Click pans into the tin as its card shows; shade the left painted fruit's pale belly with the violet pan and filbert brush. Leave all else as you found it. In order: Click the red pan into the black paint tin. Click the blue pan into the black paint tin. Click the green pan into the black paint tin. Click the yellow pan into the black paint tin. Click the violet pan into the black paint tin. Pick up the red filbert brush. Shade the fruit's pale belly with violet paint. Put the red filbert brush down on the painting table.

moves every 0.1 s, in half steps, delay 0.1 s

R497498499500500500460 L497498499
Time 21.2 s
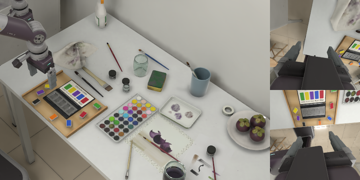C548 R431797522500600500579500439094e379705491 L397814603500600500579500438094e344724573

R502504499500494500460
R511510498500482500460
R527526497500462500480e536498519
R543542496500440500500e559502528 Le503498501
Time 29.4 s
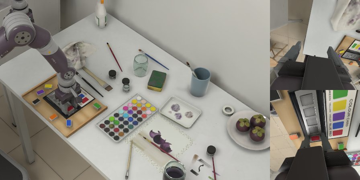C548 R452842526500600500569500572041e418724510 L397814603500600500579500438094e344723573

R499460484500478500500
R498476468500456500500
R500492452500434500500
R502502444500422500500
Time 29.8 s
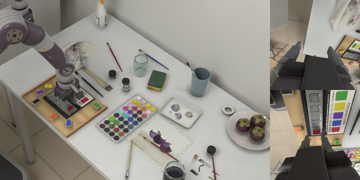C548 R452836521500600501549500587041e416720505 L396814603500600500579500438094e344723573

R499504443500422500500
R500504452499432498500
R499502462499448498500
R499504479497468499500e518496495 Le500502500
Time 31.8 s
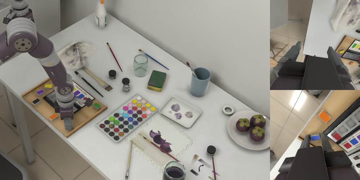C548 R453845508500600499488501599041e425723501 L397814603500600500579500438094e344723573

hold
R498500501500500500460
hold
R497500499
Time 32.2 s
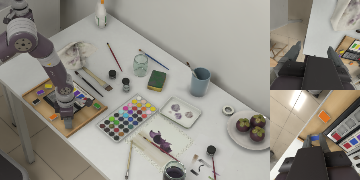C548 R453845508500600500488500599029e425723501 L397814603500600500579500438094e344723573

hold
R497496499
R497482499
R498466501500502500500
R494458506503510501500
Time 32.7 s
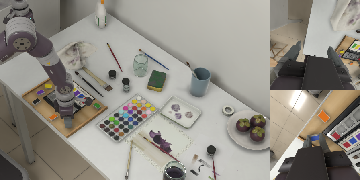C548 R453842508500600500488500599029e423721501 L397814603500600500579500438094e344723573

R492458517503522501500
R487474539500544500500
R486490559498564501500
R484498570500576500500
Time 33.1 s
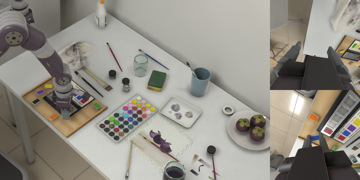C548 R451836516500600500519500598029e418718504 L397814603500600500579500438094e344723573

R481500570502578499500
R482500560503568501500
R486500545501552502500
R492504529501532502500
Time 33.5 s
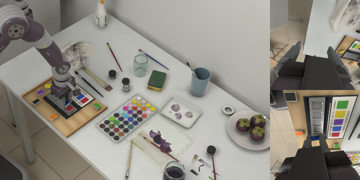C548 R447837529500600500564500577029e416719511 L397814603500600500579500438094e344723573

R495510515502516499500
R498512504
R497510499
R497508499
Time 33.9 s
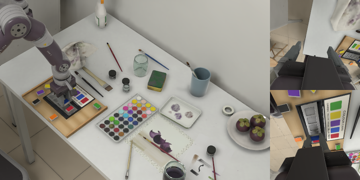C548 R447839530500600500569500572029e417720513 L397814603500600500579500438094e344723573

R498506501
hold
hold
hold
R497506499
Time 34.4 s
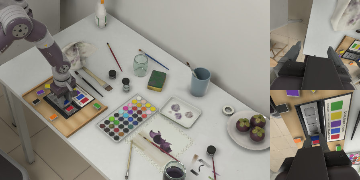C548 R447840531500600501569499572029e418721513 L397814603500600500579500438094e344723573

R497512499
R498512501
R500510500500500500500
R499508498
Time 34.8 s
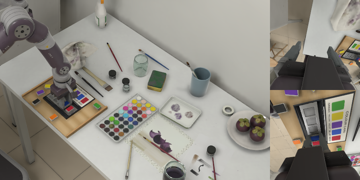C548 R447843531500600500569500572029e419723514 L397814603500600500579500438094e344723573

R497508499
R497508499
R497512499
R497516499
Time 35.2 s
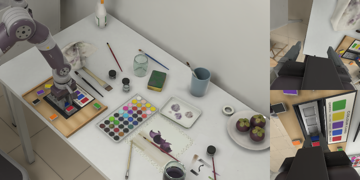C548 R447844531500600500569499572029e420724515 L396814603500600500579500438094e344723573

R497518499
R498518501
hold
hold
R497508499
